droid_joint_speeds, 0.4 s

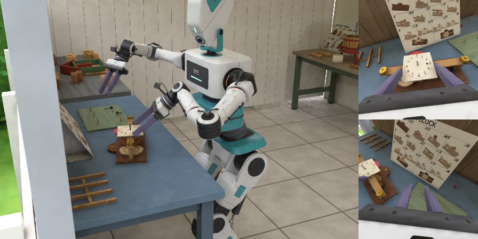R joints 87 78 -68 122 -96 68 23, 504 -285 184, 61 26 -75, 39 -92 0, 40. L joints 72 33 -81 135 -151 89 76, 465 28 97, 73 -27 -62, -34 -94 0, 109. Torso joints 284. Base. Camera 1038 1618 784, -41 -84 -36, -89 45 -1

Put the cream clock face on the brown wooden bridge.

[0.00, 0.00, 0.00, 0.00, 0.00, 0.00, 0.00, 0.69, -0.03, 0.01, -0.03, 0.00, -0.05, -0.02, 0.01, 0.23, 0.000, 0.000, 0.000, 0.000]
